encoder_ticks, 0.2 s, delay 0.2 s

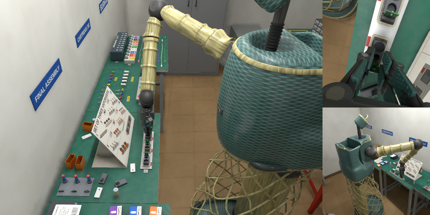R joints 115 51 15 126 -114 -38 -6, 486 -353 71, 0 0 -100, 99 -12 0, 19. Torso joints 814. Base. Camera 535 809 1104, -9 -79 -60, -99 11 0
3357,2623,2221,3485,749,1620,1979,19,814,0,0,2048

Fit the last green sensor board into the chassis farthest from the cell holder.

3342,2621,2226,3478,737,1625,1988,9,814,0,0,2048
